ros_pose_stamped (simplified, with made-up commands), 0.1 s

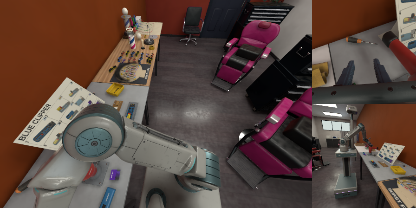R -147 593 188, 24 77 -59, 95 -30 -1, 41. Base. Camera -4 162 730, 58 10 -81, 16 -99 0
pose: {position: {x: -0.1474, y: 0.5926, z: 0.1876}, orientation: {x: -0.720, y: -0.525, z: -0.364, w: 0.271}}
gripper: {position: 0.0410}
base: {forward: 0.0000, left: 0.0000, turn_left: 0.000}

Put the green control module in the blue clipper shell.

pose: {position: {x: -0.1781, y: 0.5903, z: 0.1297}, orientation: {x: -0.652, y: -0.616, z: -0.318, w: 0.306}}
base: {forward: 0.0001, left: 0.0000, turn_left: 0.000}
